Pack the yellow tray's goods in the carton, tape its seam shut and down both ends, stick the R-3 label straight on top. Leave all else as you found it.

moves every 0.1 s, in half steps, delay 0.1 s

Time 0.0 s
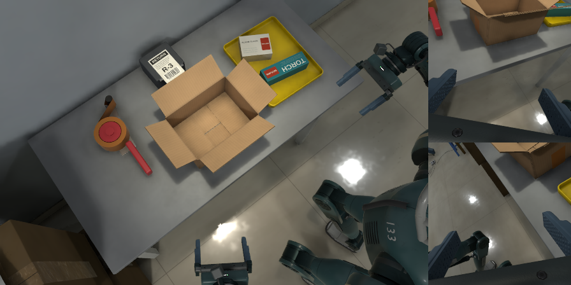C571 R597741367431557456464525590110e685763378 L502745266493555583600504506110e546763178

hold
R500496500 L500496500
R500486500e500486500 L500486500e500486500
R500474500e500472498 L500474500e502472500
R500462500e500460498 L500460500e502460500
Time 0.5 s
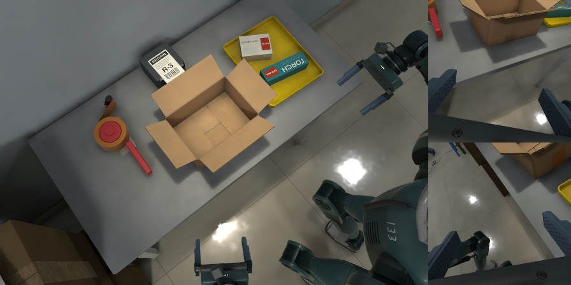C571 R597737367431557456464526590110e685760378 L502742266493555583600504506110e545760178

R500452500e500452502 L500452500e498454500
R500444500e499446506 L500444500e494448501
R500446500e499450506 L500448500e496450498
R500452500e498454502 L500454500e498454500
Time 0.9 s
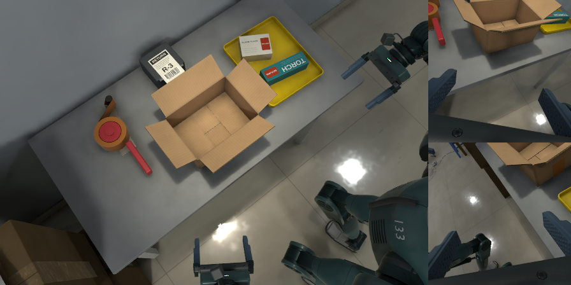C571 R597727367431558456464525590110e685749379 L502731266493555583600504506110e545750178

R500458500e500458500 L500458500e500458500
R500458500e500458500 L500456500e500458500
R500462500e502460498 L500460500e502460500
R500458500e500458498 L500458500e500458500
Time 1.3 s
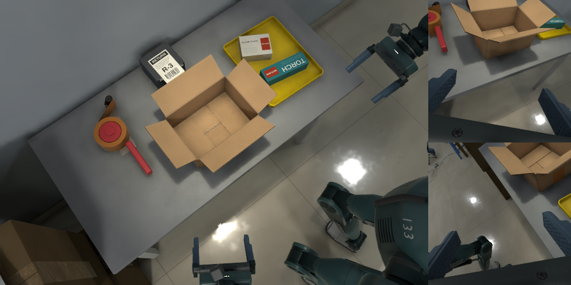C571 R597718367431558456464526590110e685740379 L502722266493555583600504506110e545741178

R500458500e500460498 L500458500e502458500
R500456500e500456500 L500456500e500456500
R500458500e500458500 L500458500e500458500
R500458500e500458500 L500458500e500458500
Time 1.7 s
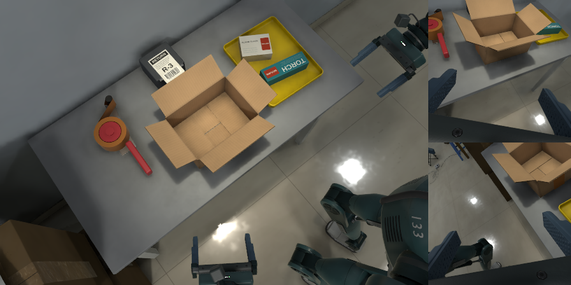C571 R597709367431558456464525590110e685731379 L502713266493555583600504506110e545732178

R500464500e502462496 L500462500e502460500
R500472500e503470492 L500472500e508468501
L500486500e506482501
R500496500
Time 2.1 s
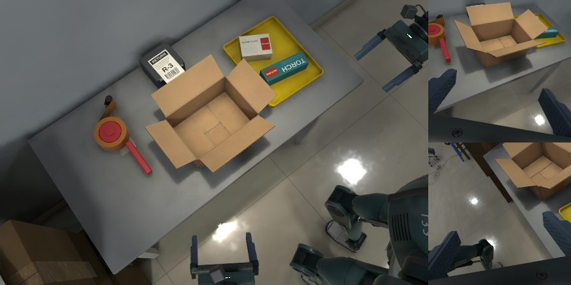C571 R597703367431557456463525590110e685725377 L502707266492555583600504506110e546725178

hold
hold
hold
hold
B504502499
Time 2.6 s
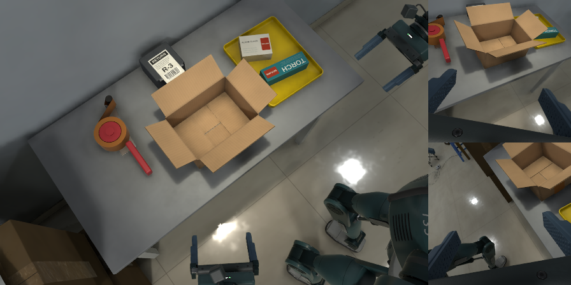C571 R597703367431558456464526590110e685725377 L502707266493555583600504506110e546725178

B514507496
B527514493
B540520490
B549524488
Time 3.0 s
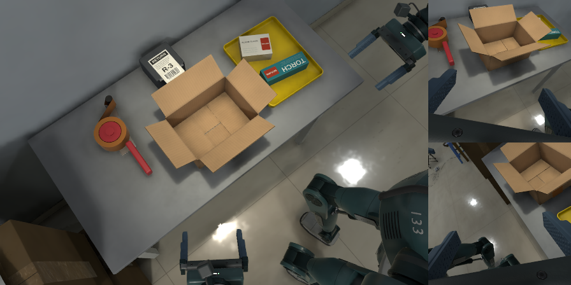C571 R588703368430557457465525590110e676725378 L492707270494555583600504505110e533725180

B554526486
B556527485
B555527485
B550525487
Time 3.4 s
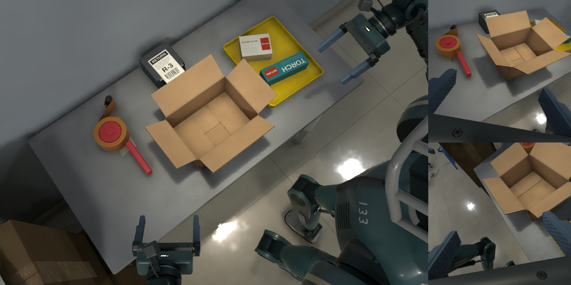C571 R567703374429558460469526592110e656725379 L466707279498555583600504500110e504725188

B542521489
B532516492
B520509495
hold
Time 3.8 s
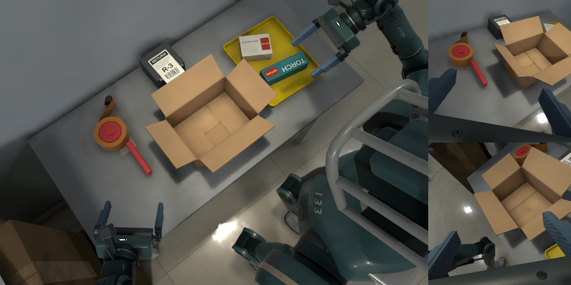C571 R553703377428558462471526592110e642725380 L450708285500555583600504498110e486725193

hold
hold
hold
hold
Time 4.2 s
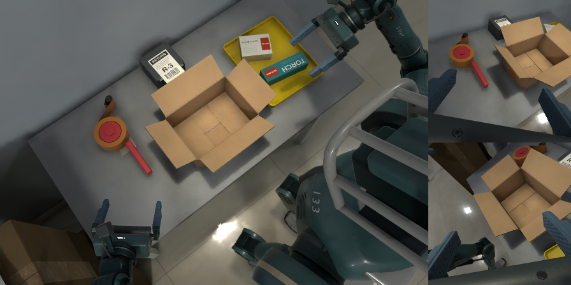C571 R554703377428558462471525592110e643725380 L451707285500555583600504498110e486725193

hold
hold
R490532533505502493500
R480564569512504485500
R477578585514504480500
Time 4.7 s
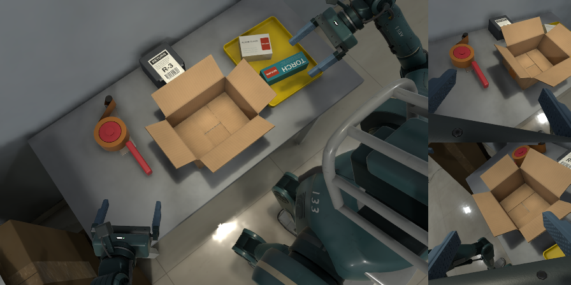C571 R552707382429561464473524593110e643723381 L451707285500555583600504498110e486725193

R477578585516504480500
R477576585516504482500
R478578587516506482500
R478578587516506480500
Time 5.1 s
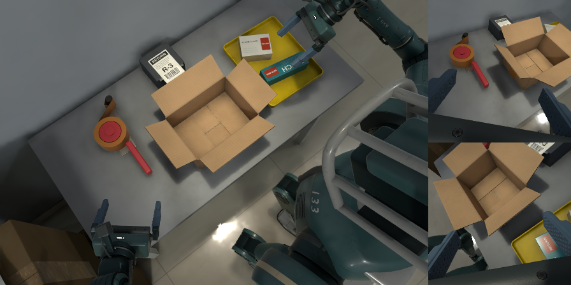C571 R548723399438573472478518596110e641717386 L450707285500555583600504498110e486725193

R478576587516506480500
R478576587516506482500e450506522
R478576587516504482500
R477576585516504480500
